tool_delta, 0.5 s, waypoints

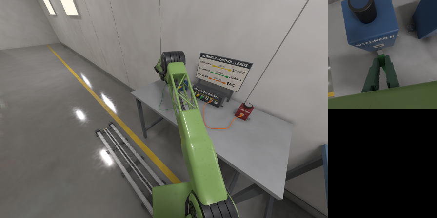R 47 611 1152, 35 87 35, 71 0 -70, 15. Base. Head -7 41. Camera 654, 0 66 75, 100 0 0

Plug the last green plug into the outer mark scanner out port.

R511500507500500500493 B500500500
